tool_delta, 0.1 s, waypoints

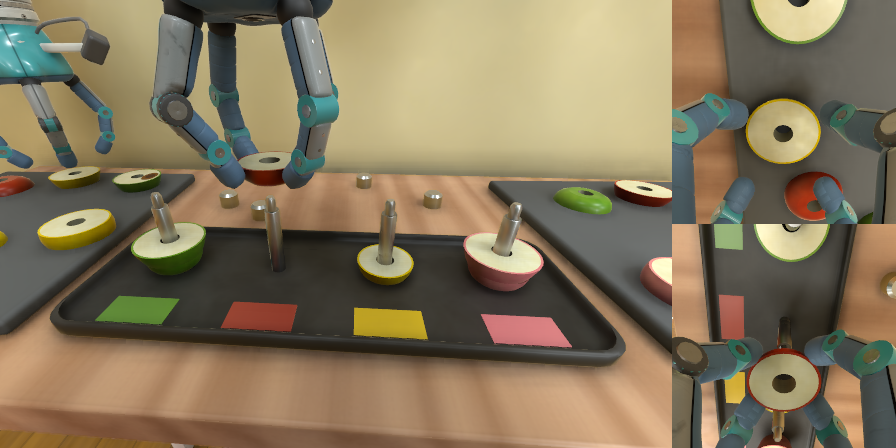R -43 59 185, 0 100 -1, 71 0 71, 39, tips 0 -26 122, 26 0 123, 0 26 123, -25 0 123. L -330 100 351, 1 100 0, 69 -1 -73, 60, tips 0 37 123, 37 0 123, 0 -36 123, -36 0 123. Base. Head -2 30. Camera 154, 0 50 86, 100 0 0

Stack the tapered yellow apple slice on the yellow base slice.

R502499507499500500486t500502499i496499499m500497499r505499498 L500500505500500500499t500500500i501500500m500500500r500500500 B500500500 E501500
